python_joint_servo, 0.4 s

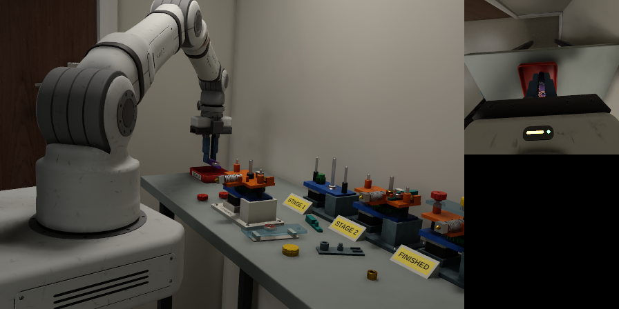R joints -38 63 53 0 64 -41, 624 448 50, -1 0 -100, 98 -19 -1, 11. Torso joints 471. Base. Camera -233 -660 349, 63 75 -20, 77 -64 5
arm.servo_j([-0.670, 1.108, 0.929, 0.006, 1.117, -0.715])
arm.gripper.move(0.011)
torso.move(0.471)
base.move(0.000, 0.000, 0.000)

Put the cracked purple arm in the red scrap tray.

arm.servo_j([-0.672, 1.108, 0.932, 0.002, 1.107, -0.713])
arm.gripper.move(0.000)
